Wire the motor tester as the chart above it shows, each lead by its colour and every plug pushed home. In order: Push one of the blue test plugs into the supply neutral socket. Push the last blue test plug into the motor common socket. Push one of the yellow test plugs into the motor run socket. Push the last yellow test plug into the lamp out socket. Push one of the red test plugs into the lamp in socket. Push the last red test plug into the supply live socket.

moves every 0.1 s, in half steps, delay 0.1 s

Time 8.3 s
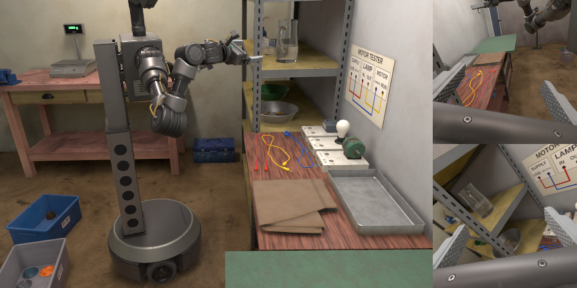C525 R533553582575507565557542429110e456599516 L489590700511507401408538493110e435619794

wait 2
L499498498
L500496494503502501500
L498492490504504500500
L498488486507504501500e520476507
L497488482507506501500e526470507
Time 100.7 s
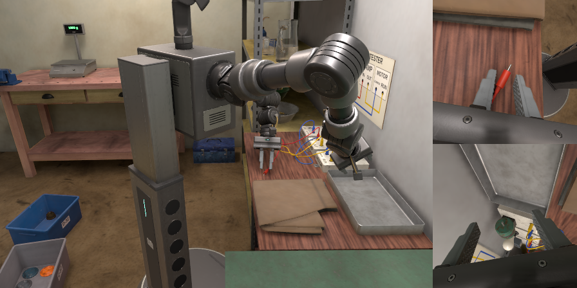C525 R612633491549567556418557504077e558537419 L545666545488581443402499519026e518594634

L500514500
L500506500
hold
hold
L500500500500500500474
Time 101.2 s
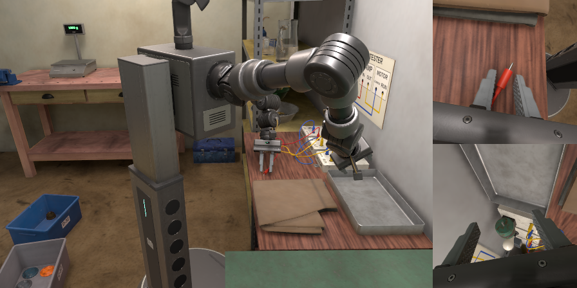C525 R612633491549567556418557504077e558537419 L545669545488581442402500519026e517596633

hold
hold
hold
hold
hold
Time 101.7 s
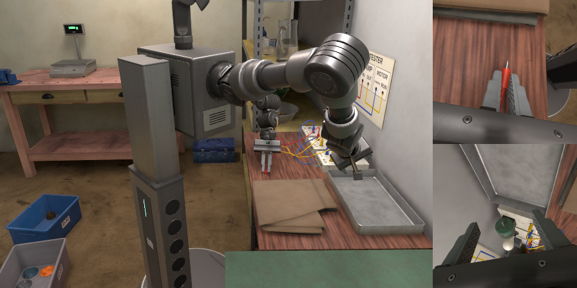C525 R612633491549567556418557504077e558537419 L545668545488581442402500519011e517596633

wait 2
L500480502500498500500
L504458506500494500500
L512436516500480506500
L519426527498460512500
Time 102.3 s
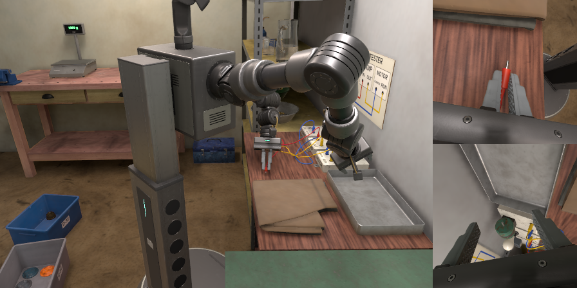C525 R612633491549567556418557504077e558537419 L546665545489581442402500517011e518594634

L525426537498440518500
L529436541495424522500
L533446543491418526500
L535450545489418526500
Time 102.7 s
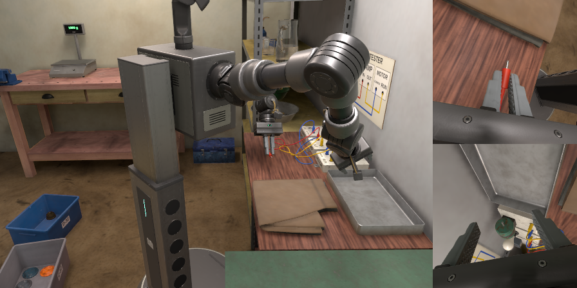C525 R612633491549567556418557504077e558537419 L551650552503580440403488479011e514591644

L539452549487416526500
L539456551485418524500
L543460557483418524500
L544462561481418524500
